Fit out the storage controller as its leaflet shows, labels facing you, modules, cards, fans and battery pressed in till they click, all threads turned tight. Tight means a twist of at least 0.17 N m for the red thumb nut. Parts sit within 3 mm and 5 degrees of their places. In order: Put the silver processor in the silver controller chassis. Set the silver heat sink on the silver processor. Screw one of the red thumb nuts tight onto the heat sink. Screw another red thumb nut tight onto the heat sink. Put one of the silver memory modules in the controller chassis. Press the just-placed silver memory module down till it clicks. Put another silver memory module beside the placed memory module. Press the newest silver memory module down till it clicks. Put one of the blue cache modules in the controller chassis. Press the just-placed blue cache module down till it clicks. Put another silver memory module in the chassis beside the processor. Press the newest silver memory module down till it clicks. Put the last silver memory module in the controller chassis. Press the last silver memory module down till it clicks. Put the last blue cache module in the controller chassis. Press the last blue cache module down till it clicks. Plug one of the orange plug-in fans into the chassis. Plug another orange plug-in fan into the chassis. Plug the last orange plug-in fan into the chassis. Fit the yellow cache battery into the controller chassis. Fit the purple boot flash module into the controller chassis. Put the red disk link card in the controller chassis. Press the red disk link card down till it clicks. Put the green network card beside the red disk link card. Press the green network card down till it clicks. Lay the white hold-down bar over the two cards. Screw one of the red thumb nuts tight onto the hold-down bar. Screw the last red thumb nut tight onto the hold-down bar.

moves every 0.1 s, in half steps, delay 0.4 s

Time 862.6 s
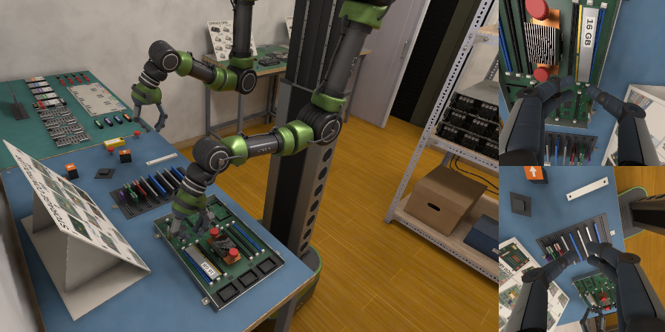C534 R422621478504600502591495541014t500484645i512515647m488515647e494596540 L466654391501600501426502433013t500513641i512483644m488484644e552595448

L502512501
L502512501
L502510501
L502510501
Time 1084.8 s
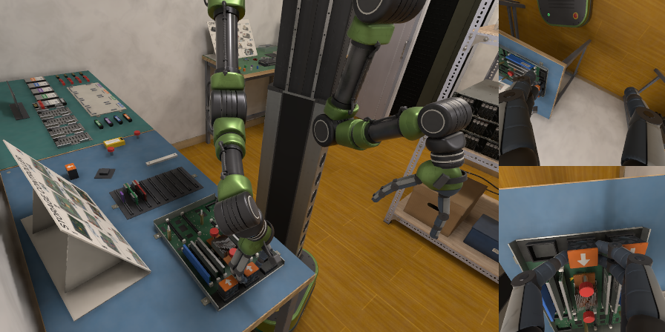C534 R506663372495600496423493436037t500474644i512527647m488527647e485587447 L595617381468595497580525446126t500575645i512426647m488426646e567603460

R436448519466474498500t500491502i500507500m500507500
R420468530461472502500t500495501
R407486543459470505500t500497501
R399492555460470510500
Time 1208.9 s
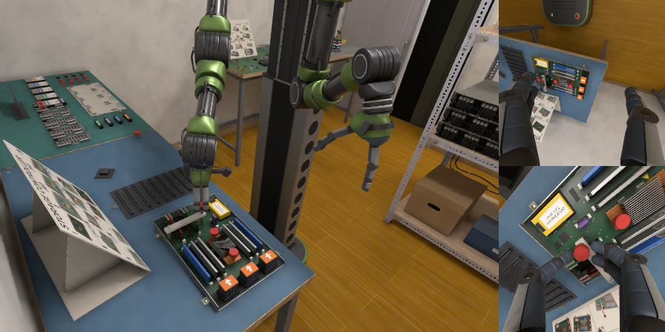C534 R469650420501600499522499402027t500478645i512521647m488521646e472557481 L557598402469595505565525428126t500575646i512426647m488426646e548585485

R500498504501350503500
R500500504499350502500
R500502504499350502500
R498502503499350502500t500503500i500496500m500497500
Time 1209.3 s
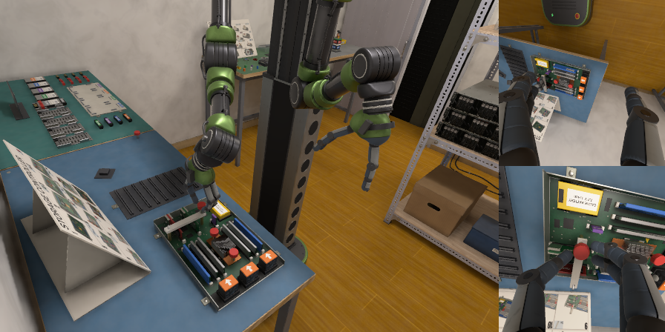C534 R469650420501600500587499451027t500477646i512521647m488521646e477566492 L557598402469595505565525428126t500575646i512426647m488426646e548585485

R498502503499352502500t500505500i500495500m500496500
R499502502497356501500t500505500i500495500
R498502499494392501500t500505500i500495500m500496500
R498500499494436501500t500500499i500495500m500496501
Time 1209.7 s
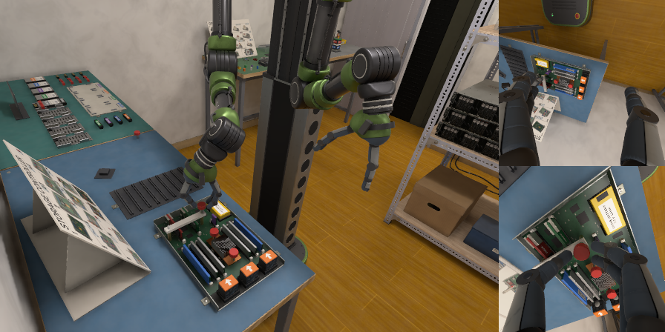C534 R470651420501600501595499532027t500477646i512521647m488521646e477576507 L557598402469595505565525428126t500575646i512426647m488426646e548585484

Rt500499500i500499500m500496501
Rt500504498i500496498m500498499
Rt500515495i500488496m500491496
Rt500524489i500481492m500484492
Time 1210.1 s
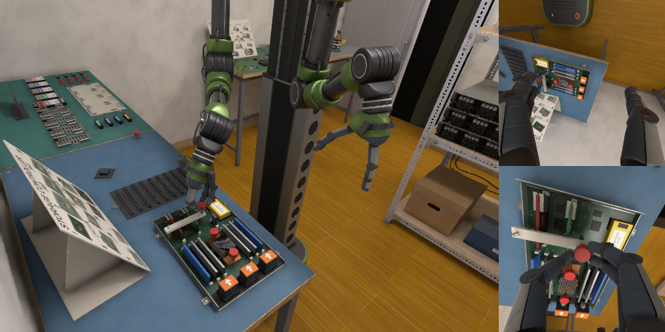C534 R469651420500600501550499587019t500481646i512517647m488517646e475581519 L557598402469595505565525428126t500575646i512426647m488426646e548585484

Rt500521491
R500498504500516500500t500517493i500484494m500487495
R500498504500558500500t500518493i500482493m500486495
R500500504500598500500t500516493i500484493m500487495
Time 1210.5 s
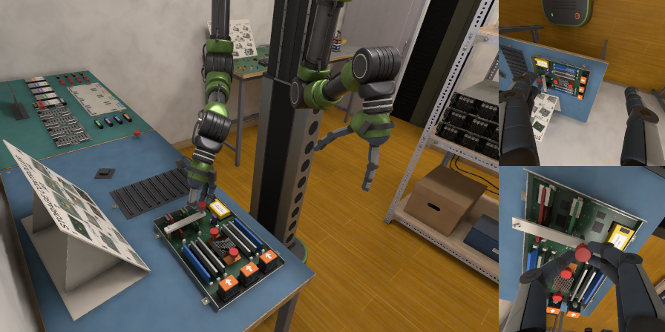C534 R469651419500600500543500590016t500483645i512517647m488516646e474582521 L558598402469595505565525428126t500575646i512426647m488426646e548585484

R500500504500628500500t500517493i500484494m500488495
R500500504499642502500t500519491i500483493m500487494
R500500504499650502500t500522490i500481492m500485494
R500500504501652503500t500524488i500479491m500483493
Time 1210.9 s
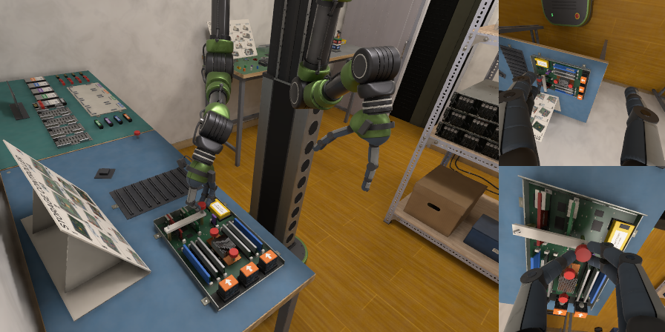C534 R469651419500600501557499582015t500483645i512516647m488515646e474581520 L557598402469595505565525428126t500575646i512426647m488426646e548585484

R501498506501652503500
R501498506502652501500t500524488
R501498506502650501500
R502498504503650499500
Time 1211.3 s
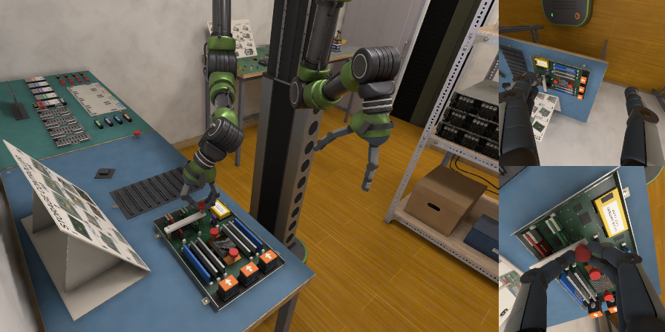C534 R469651420501600500598499519015t500484644i512516646m488514646e477577509 L557598402469595505565525428126t500575646i512426647m488426646e548585484

R504498505503650499500
R504498505503652499500
R504498505503652499500
R503498502503652499500
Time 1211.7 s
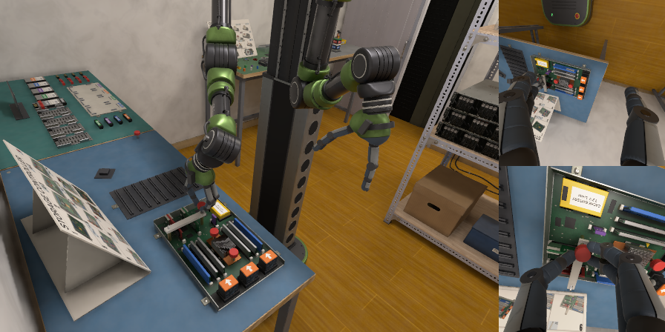C534 R469652420500600499580499440015t500484644i512516646m488514646e477567493 L557598402469595505565525428126t500575646i512426647m488426646e548585484

R503498502501652498500
R504498500499652497500
R504498500499652497500
R503498499499652497500
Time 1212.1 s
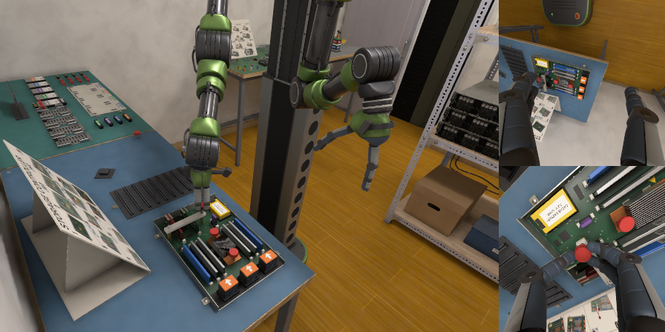C534 R469652420499600499509499400015t500483644i512515646m488514646e473556480 L557598402469595505565525428126t500575646i512426647m488426646e548585484

R503498499499652497500
R503498499498652496500
R501498498498652496500
R501498498497654498500
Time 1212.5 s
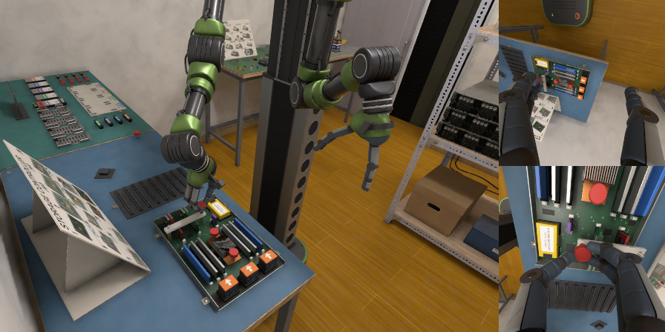C534 R470652420498600500432499427015t500483644i512515646m488514646e467561485 L557598402469595505565525428126t500575646i512426647m488426646e548585484

R500498500497654498500
R500498500497652498500
R498498499496650500500
R498498499494638498500
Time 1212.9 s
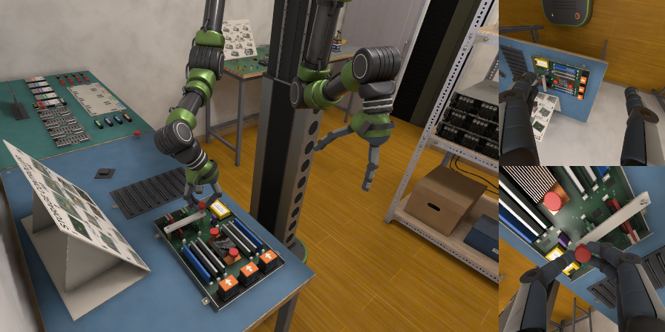C534 R470652420498600501400498501015t500483644i512515646m488515646e466572500 L558598402469595505565525428126t500575646i512426647m488426646e548585484

R500498500494598498500
R500496500494556498500
Ri500483492m500480491
hold
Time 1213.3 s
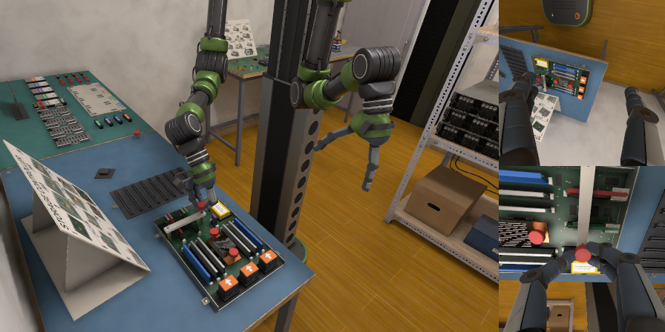C534 R470652420499600503433497574014t500483644i512514646m488515646e468579515 L558598402469595505565525429126t500575646i512426647m488426646e548585484

hold
hold
R504498505498504499500
R504498505498516499500
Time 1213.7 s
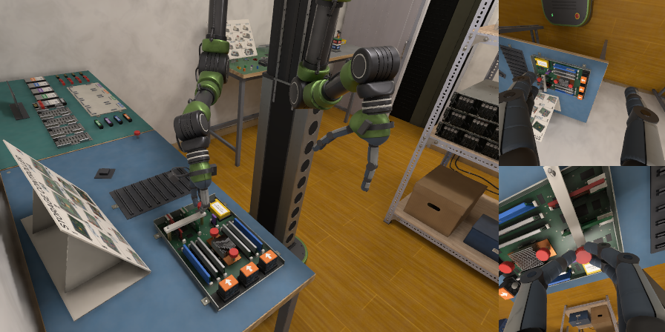C534 R469652419500600501460499592014t500484644i512512646m488517646e470581520 L557598402469595505565525428126t500575646i512426647m488426646e548585484

R504498505498528499500
R504498505500538500500
R505498503500540500500i500486493m500478491
R507496504498532499500
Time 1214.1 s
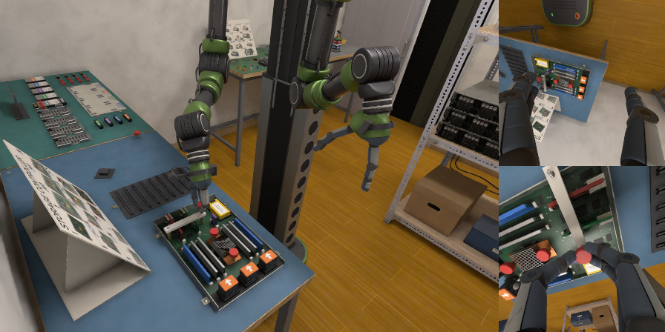C534 R469652419500600500461500592014t500484644i512512646m488517646e470581520 L557598402469595505565525428126t500575646i512426647m488426646e548585484

hold
Ri500489494m500476490
hold
hold
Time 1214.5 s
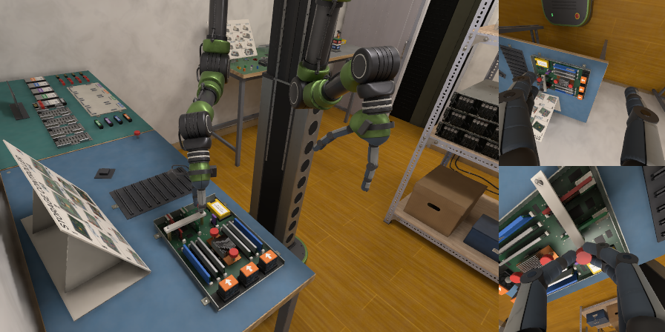C534 R469652419500600501479499598013t500484644i512510645m488518646e471582521 L557598402469595505565525428126t500575646i512426647m488426646e548585484

hold
Rt500512495i500495498m500488496
R510494504500502500500t500499500i500500499m500499500
R510492504t500498500i500502500m500501500
R508488505500500500500t500497500i500503500m500502500
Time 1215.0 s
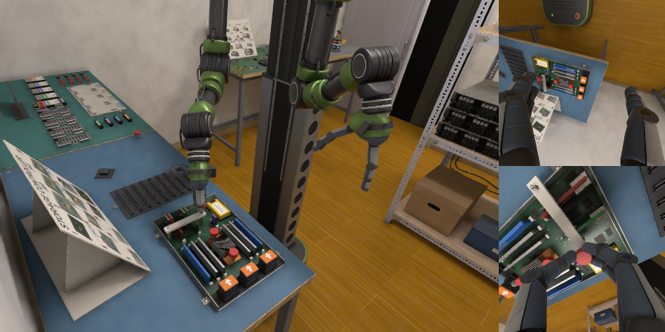C534 R468652419500600500484500599012t500484644i512509645m488518646e471582522 L557598402469595505565525428126t500575646i512426647m488426646e548585484

R506468506500494500500t500497500i500503500m500503500
R500448512500484500500t500501500i500499499m500501500
R480442535500464500500t500494501i500510500m500506500
R458452566500442500500i500511501
R434472600500420500500t500493501i500511501m500504500
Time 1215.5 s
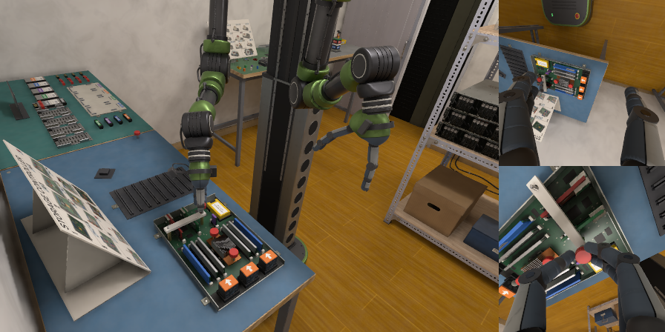C534 R469651419500600500485500599018t500481644i512513646m488520647e472582522 L557598402469595505565525428126t500575646i512426647m488426646e548585485

R419488624498404499500
R410498635496394500500i500503500
R406504635491388504500
R404506631485386509500
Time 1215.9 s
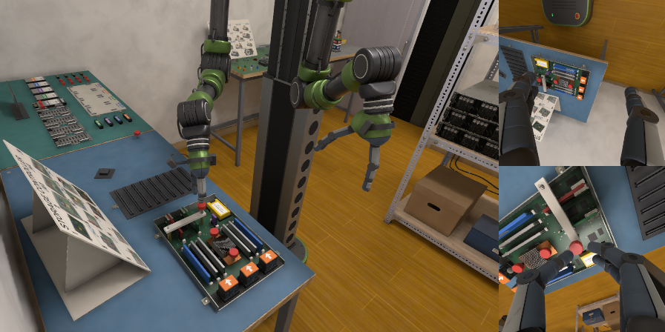C534 R467643424499600501469499595028t500477645i512520646m488524647e471583526 L558598402469595505565525429126t500575646i512426647m488426646e548585484

R401508627479388518500
R400508629478388527500
R400510633481390533500
R403510640488392542500
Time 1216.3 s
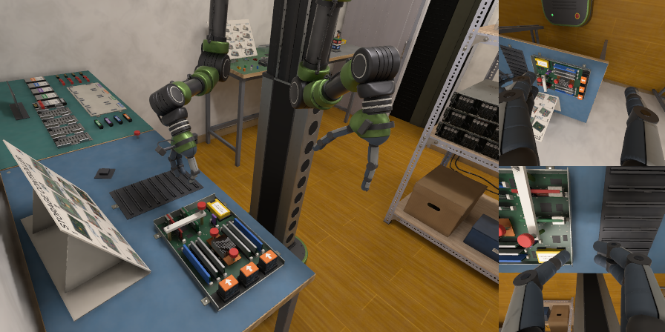C534 R452642444499600499424500565035t500474645i512525646m488526647e469585537 L557598402469595505565525428126t500575646i512426647m488426646e548585484

R405510643495396549500
R411508649506400554500
R413508653520402555500
R418508656534402547500
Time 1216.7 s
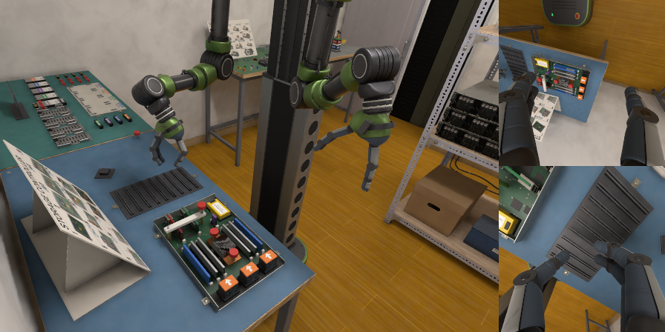C534 R435644463491598483401493508035t500473645i512526646m488526647e471586546 L557598402469595505565525428126t500575646i512426647m488426646e548585484

R420508657548402537500
R421508656557400522500
R420508653560400510500
R417508651557398496500
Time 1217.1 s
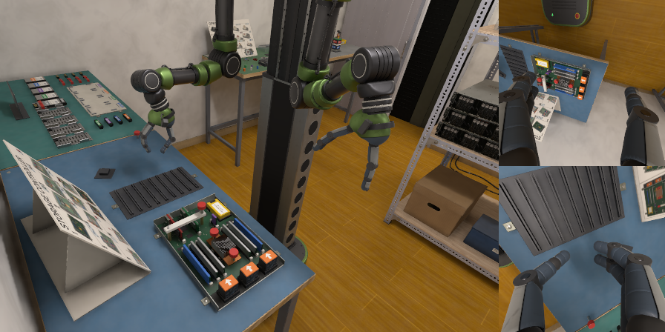C534 R420645486478593472417467455035t500473645i512526646m488526647e478586555 L557598402469595505565525428126t500575646i512426647m488426646e548585484

R413508649552396488500
R412508648542394482500
R411508645534394479500
R419518633524402480500
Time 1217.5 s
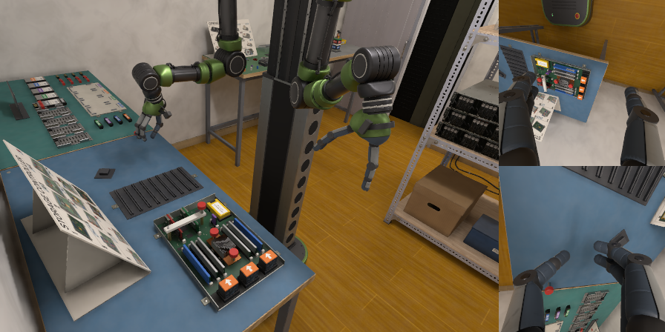C534 R406646510475595482460473412035t500473645i512526646m488526647e482585556 L557598402469595505565525428126t500575646i512426647m488426646e548585484

R428532615517412485500
R449548581511434490500
R469558549507454497500
R484546521504474500500
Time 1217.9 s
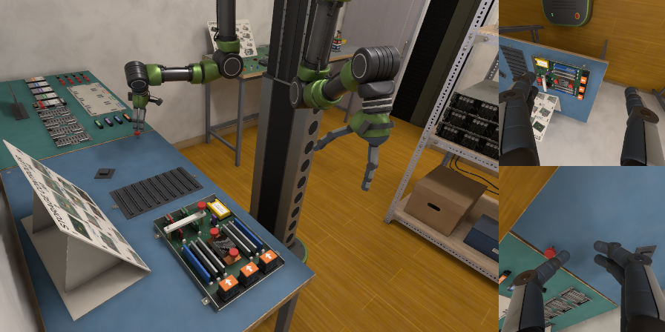C534 R393648533491599494515496401035t500473645i512526646m488526647e480586552 L557598402469595505565525428126t500575646i512426647m488426646e548585484

hold
hold
hold
hold
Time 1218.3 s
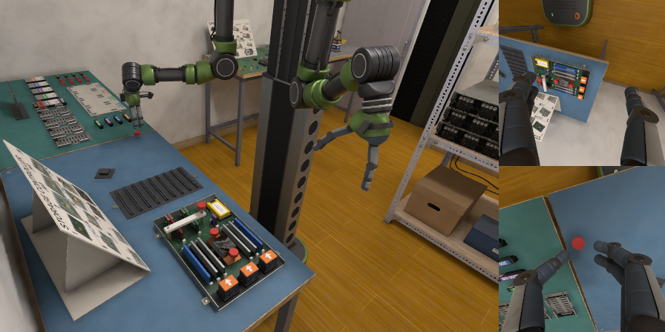C534 R384655547501600499553499415035t500473645i512526646m488526647e476586550 L557598402469595505565525428126t500575646i512426647m488426646e548585484

R502508504
R502518504
R502530504
R501534503t500504500i500497500m500495500
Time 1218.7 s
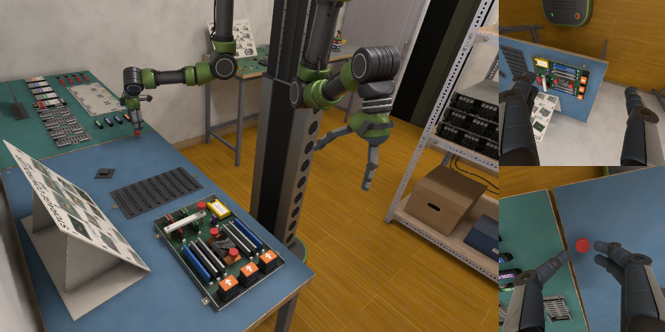C534 R383658548500600500557500418035t500473645i512526646m488526647e476586550 L557598402469595505565525428126t500575646i512426647m488426646e548585484

R502528501t500505500i500496500
R502518501t500505500m500495500
R502510501t500505500i500496500m500495500
Rt500505500i500496500m500495500
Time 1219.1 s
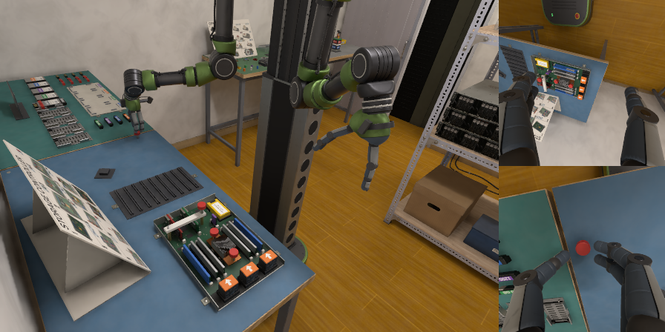C534 R383661549500600500558500418035t500473645i512526646m488526647e476586550 L557598402469595505565525428126t500575646i512426647m488426646e548585484

R502502501t500505500i500496500m500495500
Rt500505500i500496500m500494500
Rt500499500i500496501m500499500
Rt500499500i500496501
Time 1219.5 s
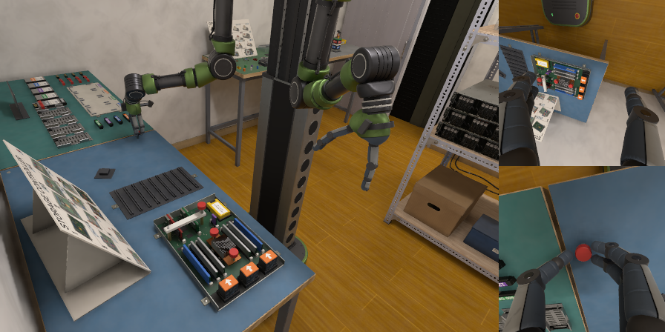C534 R383664549500600500558500418026t500479645i512522646m488520647e475586550 L557598402469595505565525428126t500575646i512426647m488426646e548585484

Rt500503499i500499500m500497499
Rt500508498i500499499m500494498
Rt500509497i500498498m500493498
Ri500497498
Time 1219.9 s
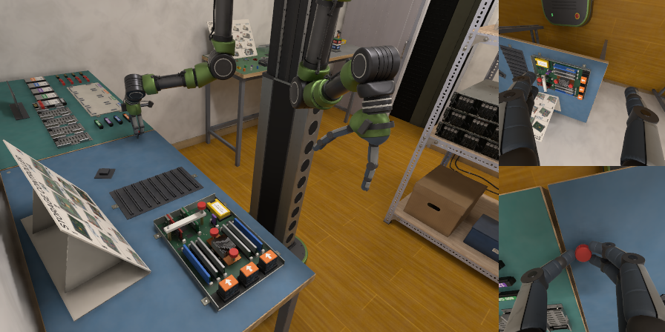C534 R383665549500600500557501418019t500482646i512518647m488517647e475586550 L557598402469595505565525428126t500575646i512426647m488426646e548585484

R502500501i500496498
Rt500506498i500495498
hold
R502500501
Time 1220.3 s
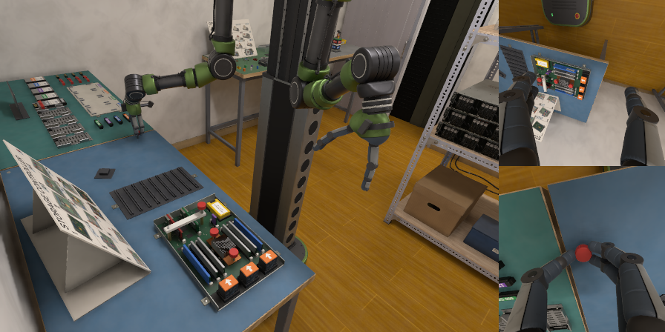C534 R383665549500600500557500418017t500483645i512518647m488517647e475586550 L557598402469595505565525428126t500575646i512426647m488426646e548585484

hold
hold
R503478499498496499500
R502454494498490499500
R503430473500478500500
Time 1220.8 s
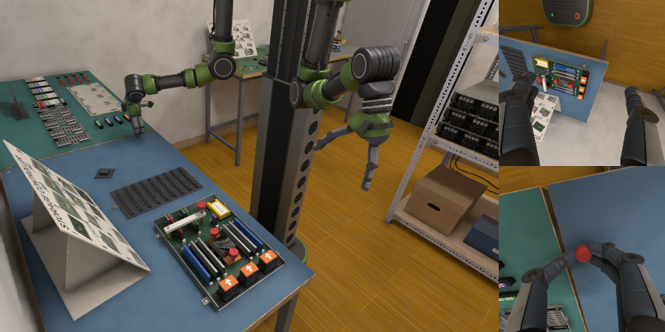C534 R383665549500600500557500418017t500484645i512518646m488517647e475586550 L557598402469595505565525428126t500575646i512426647m488426646e548585484

R505422447500466500500
R507432417500458500500
R509448395500454500500
R510468379500454500500m500492497
